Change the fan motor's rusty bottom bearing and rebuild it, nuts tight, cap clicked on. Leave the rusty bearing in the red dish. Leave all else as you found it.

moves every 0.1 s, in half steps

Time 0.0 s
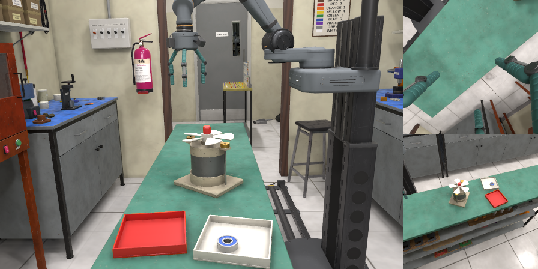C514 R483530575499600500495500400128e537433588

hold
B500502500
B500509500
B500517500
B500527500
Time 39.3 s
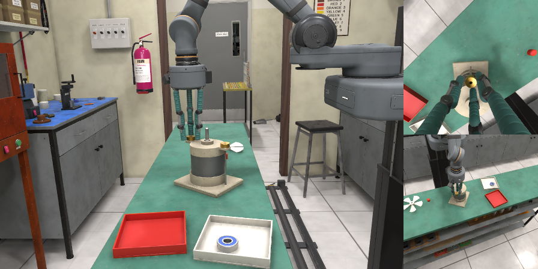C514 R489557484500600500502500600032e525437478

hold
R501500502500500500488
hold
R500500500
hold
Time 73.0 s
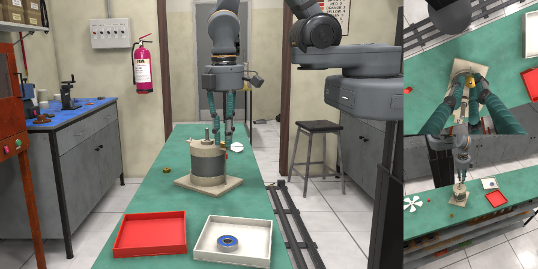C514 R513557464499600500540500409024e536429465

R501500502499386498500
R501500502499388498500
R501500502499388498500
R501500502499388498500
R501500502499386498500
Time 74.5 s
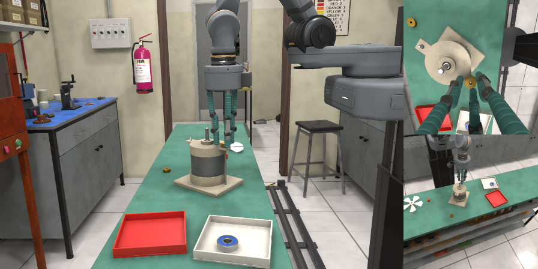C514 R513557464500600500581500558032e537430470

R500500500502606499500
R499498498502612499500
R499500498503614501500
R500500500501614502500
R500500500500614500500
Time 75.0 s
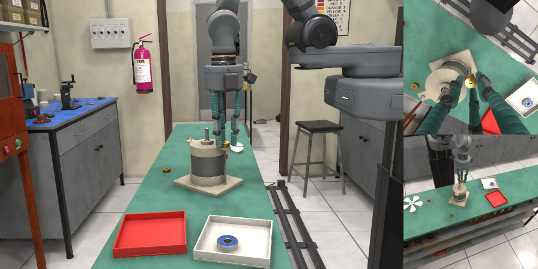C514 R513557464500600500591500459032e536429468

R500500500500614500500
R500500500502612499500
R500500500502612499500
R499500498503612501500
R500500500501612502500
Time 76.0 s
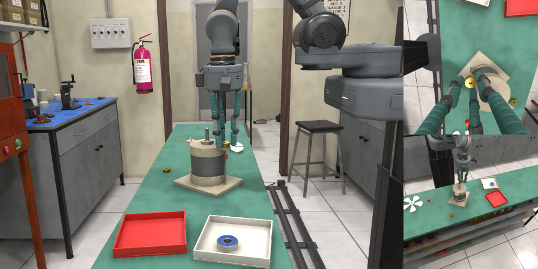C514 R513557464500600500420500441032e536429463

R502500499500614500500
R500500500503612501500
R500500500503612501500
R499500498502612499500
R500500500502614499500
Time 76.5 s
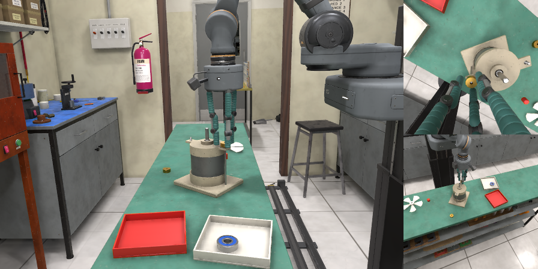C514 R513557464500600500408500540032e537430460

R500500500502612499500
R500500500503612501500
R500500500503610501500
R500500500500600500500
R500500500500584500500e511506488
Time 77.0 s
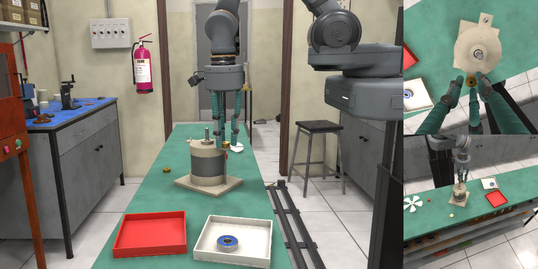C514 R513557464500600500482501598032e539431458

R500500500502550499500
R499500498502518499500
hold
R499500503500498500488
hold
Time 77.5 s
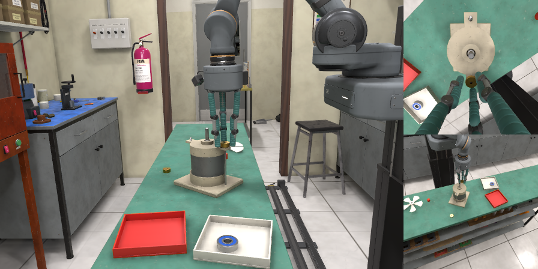C514 R513557464500600500497500600028e540432457

hold
hold
hold
hold
R499500498500500500495
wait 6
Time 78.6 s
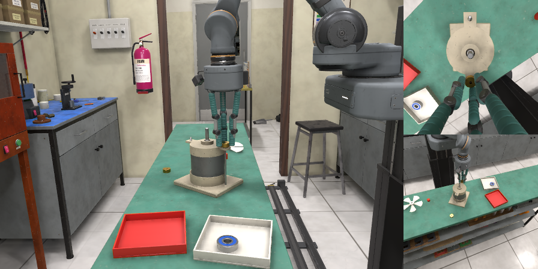C514 R513557464500600500497500600024e540432457

R499500498500468500500
R499500498500432500500
R499500498498406501500
R499500498498394501500
R499500498498390501500
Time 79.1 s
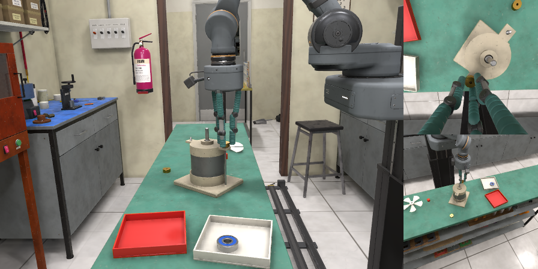C514 R513557464500600501430500572024e539431458

R499500498498388501500
R499500498497388499500
R499500498497388499500
R499500498497388499500
R499500498497388499500
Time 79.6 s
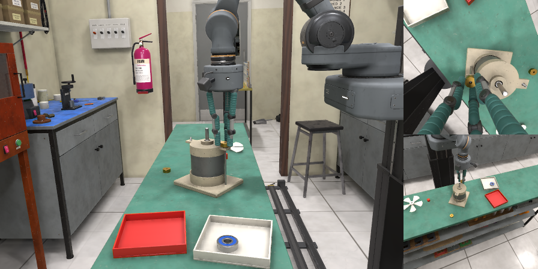C514 R513557464500600501403500477024e538430460

R499500498497386499500
R501500497497386499500
R501500497497386499500
R501500497497390499500
R502500499497388499500
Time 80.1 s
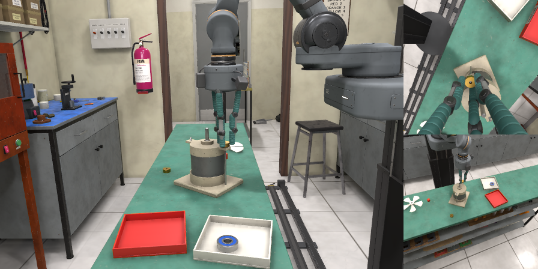C514 R513557464500600501471500404024e537429462

R502500499497388499500
R502500499499386498500
R502500499499386498500
R502500499499388498500
R503500501499386498500
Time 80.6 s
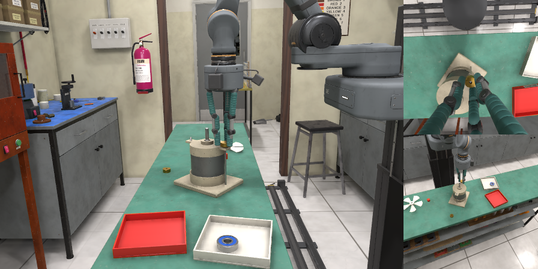C514 R513557464499600500569501428024e536429465

R503500501499388498500
R501500502499388498500
R501500502499388498500
R501500502499388498500
R501500502500388500500
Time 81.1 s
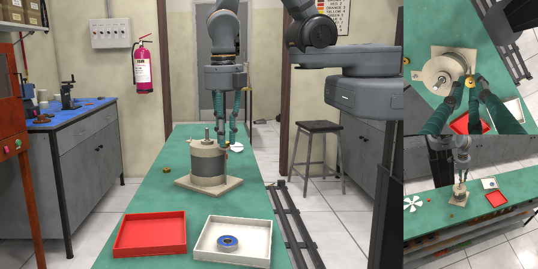C514 R513557464500600500597500523024e536429468

R501500502500388500500
R501500502500402500500
R501500502500420500510
R501500502500458500508
R499500503500498500500
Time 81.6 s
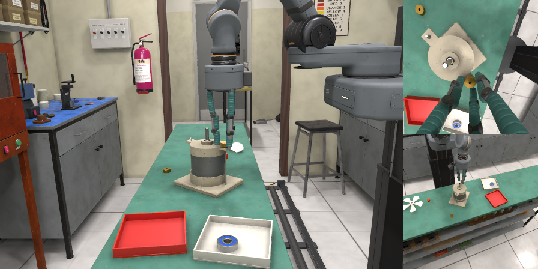C514 R513557464500600500562500578032e537430470

R498498501500540500500
R497500499500570500500
R499500498502594499500
R500500500502606499500
R500500500500612500500
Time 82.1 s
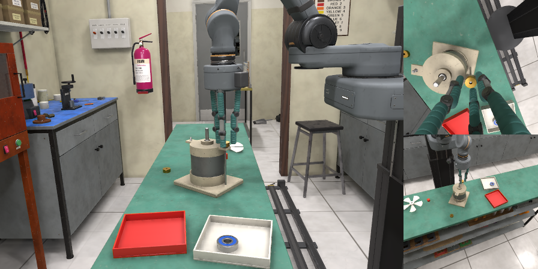C514 R513557464500600500599500514032e536429468

R500500500501612502500
R500500500502612499500
R499500498502614499500
R499500498502614499500
R502500499501614502500
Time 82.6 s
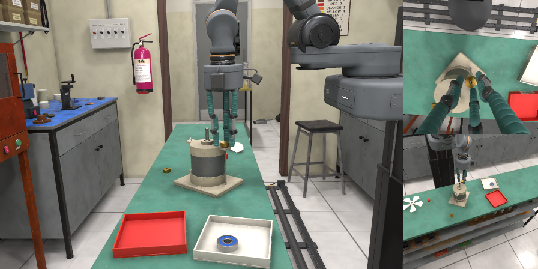C514 R513557464500600500561500421032e536429466

R500500500501612502500
R500500500502612499500
R500500500502612499500
R499500498503612501500
R500500500501612502500
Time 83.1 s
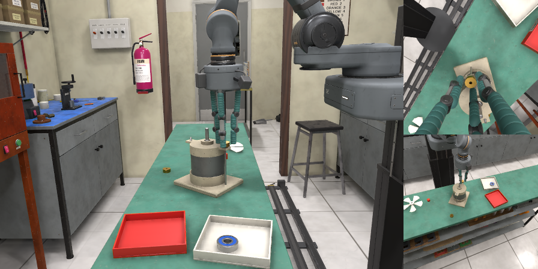C514 R513557464500600500463500407032e536429463

R500500500500612500500
R500500500500614500500
R500500500502612499500
R499500498502614499500
R499500498503612501500
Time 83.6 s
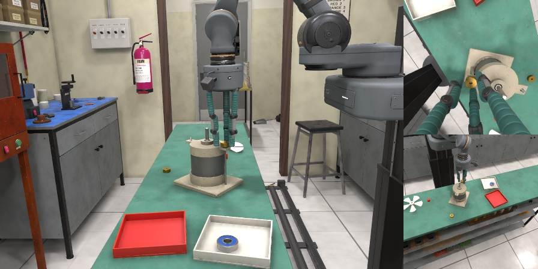C514 R513557464500600500401500486032e537430461

R500500500503612501500
R500500500502612499500
R500500500500614500500
R500500500502612499500
R500500500502612499500
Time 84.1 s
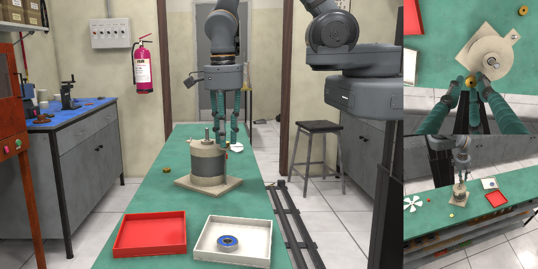C514 R513557464501600500438500578032e539431459

R500500500503610501500
R500500500503602501500
R500500500502584499500
R500500500500548500500
R500500500500516500500
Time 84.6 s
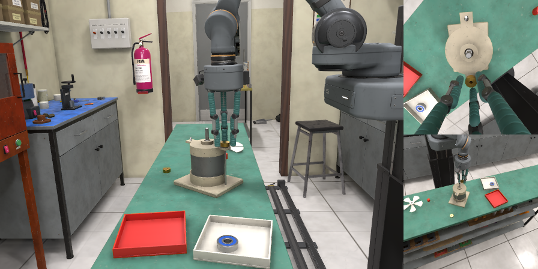C514 R513557464500600500504500600032e540432457

hold
R500500500500500500488
hold
R500500500
hold
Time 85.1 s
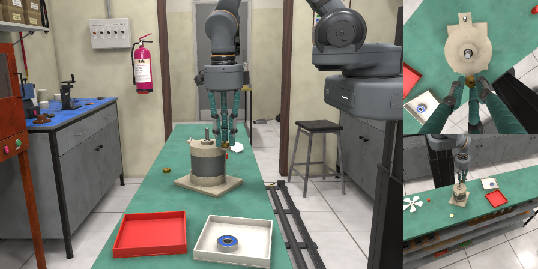C514 R513557464500600500504500600025e540431457

hold
hold
R499500498500500500495
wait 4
R499500498500462500500
R499500498500424500500
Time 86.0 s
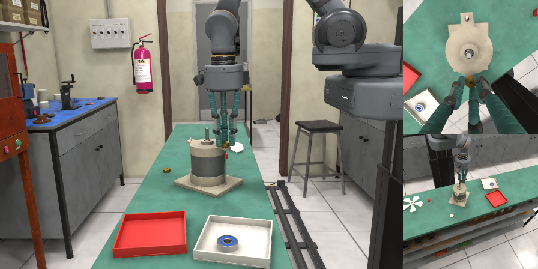C514 R513557464500600500494500600024e540431457

R499500498500402500500
R499500498498392501500
R499500498497388499500
R499498498500388500500
R499498498498388501500
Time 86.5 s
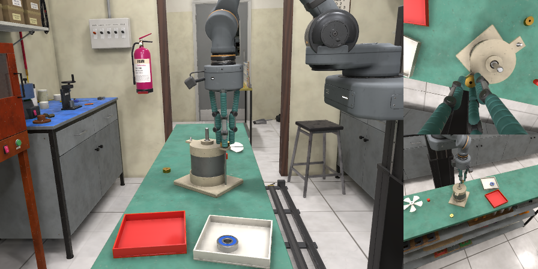C514 R513557464500600501414500551024e539430459

R499498498497386499500
R499498498499386498500
R499498498498388501500
R499498498497388499500
R499498498499386498500
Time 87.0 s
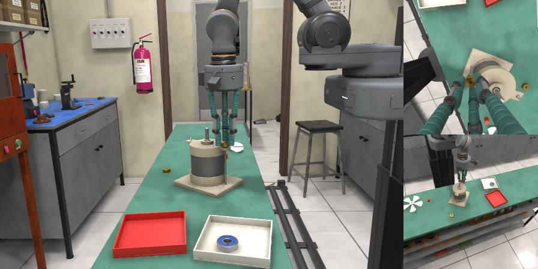C514 R513557464500600501413500450024e537430461

R499498498497388499500
R501498497497388499500
R501498497497388499500
R501498497497388499500
R502498499499388498500
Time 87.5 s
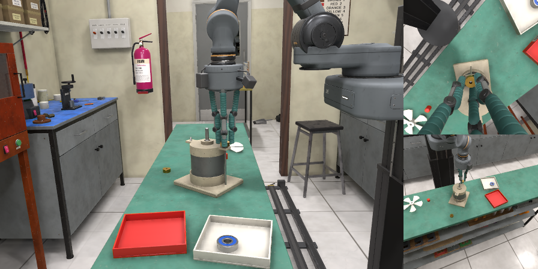C514 R513557464500600500499500400024e537429464

R502498499499386498500
R502498499497388499500
R502498499499388498500
R502498499499388498500
R503498501499388498500
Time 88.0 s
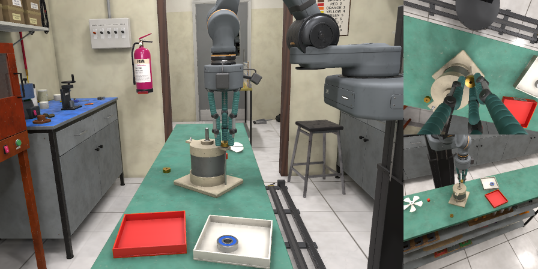C514 R513557464499600500586500449024e536429466

R503498501499388498500
R503498501499388498500
R501498502499388498500
R501498502499388498500
R501500502500396500500
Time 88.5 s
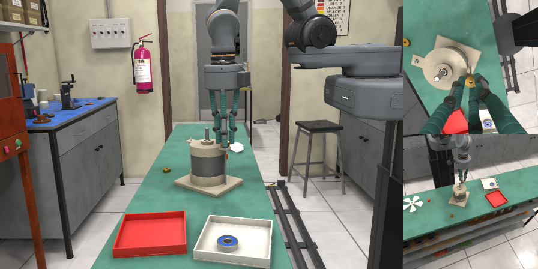C514 R513557463500600500587500549024e537429469

R501500502500412500510
R501500502500454500508
R501500502500496500500
R499500503500530500500
R498498501500554500500
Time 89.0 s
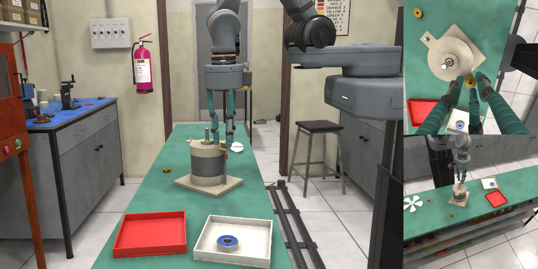C514 R513557464500600500569500572032e537430470

R499500498500578500500
R499500498500600500500
R500500500502608499500
R500500500502610499500
R500500500502610499500
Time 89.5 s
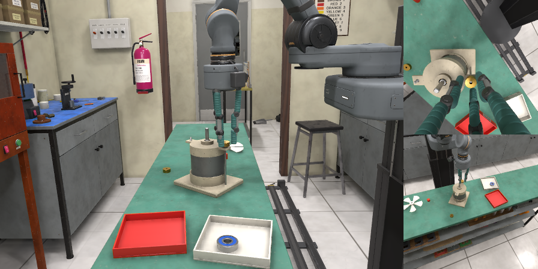C514 R513557464500600500600500493032e536429468

R500500500501608502500
R502500499501608502500
R502500499500610500500
R500500500502610499500
R498500501502608499500
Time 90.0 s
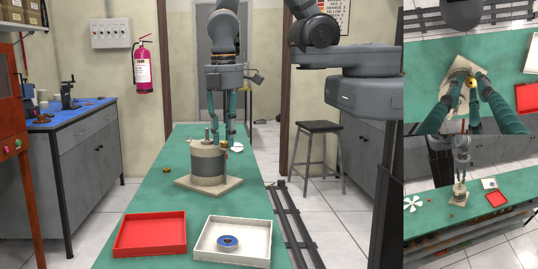C514 R513557464500600500547500411032e536429466

R499500498502608499500
R499500498500610500500
R500500500501608502500
R500500500503608501500
R500500500502610499500
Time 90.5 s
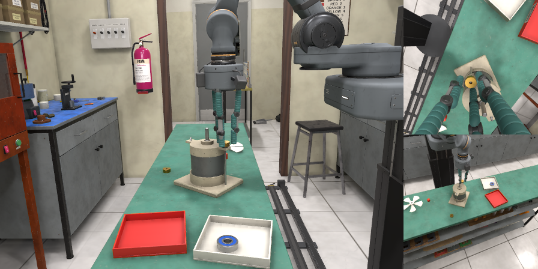C514 R513557464500600500450500413032e537429463

R500500500502608499500
R500500500500588500500
R500500500501566502500
R500500500503536501500
R500500500502512499500
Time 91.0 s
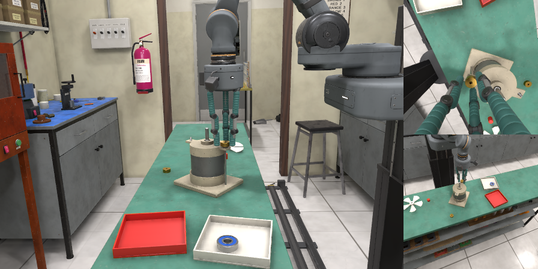C514 R513557464500600500406500467032e537429461

hold
R498500501500500500488
hold
hold
hold
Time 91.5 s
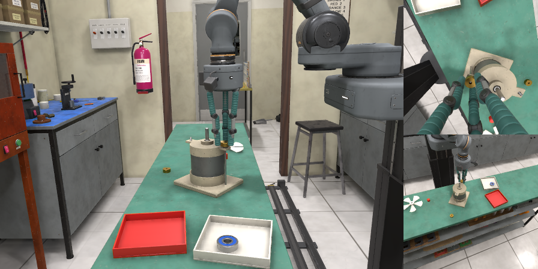C514 R513557464500600500405500468025e537430461

hold
R502498499500498500494
hold
hold
R502498499500476500500
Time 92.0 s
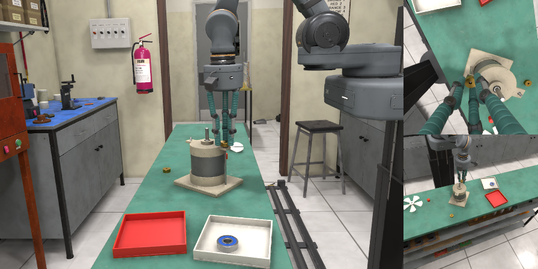C514 R513557464500600500406500467024e537429461

R502498499498448501500
R502498499498420501500
R502498499500400500500
R502498499499390498500
R502498499497390499500
